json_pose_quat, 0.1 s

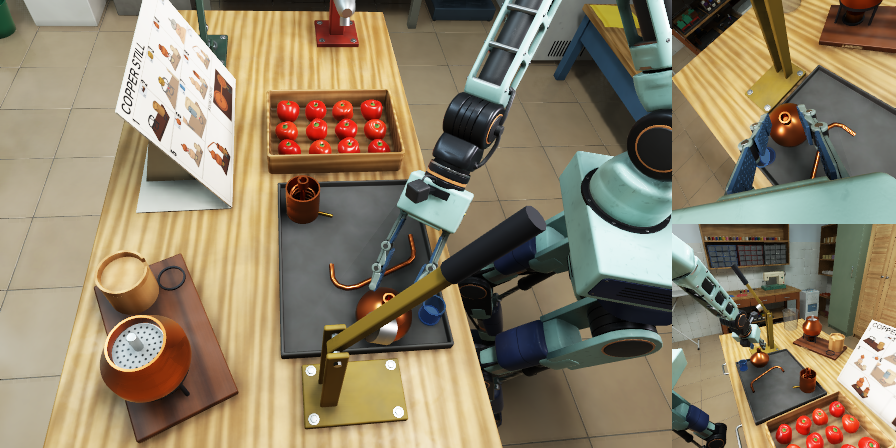R 404 218 942, 22 60 -77, 94 -34 0, 48. Base. Camera 479 587 1597, 5 -58 -81, -98 -17 6
{"arm": {"position": [0.404, 0.218, 0.942], "rotation": [0.196, -0.771, -0.538, -0.279], "gripper": 0.048}, "base": [0.000, 0.000, 0.000]}

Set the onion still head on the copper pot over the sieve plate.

{"arm": {"position": [0.406, 0.222, 0.928], "rotation": [0.194, -0.772, -0.537, -0.280]}}
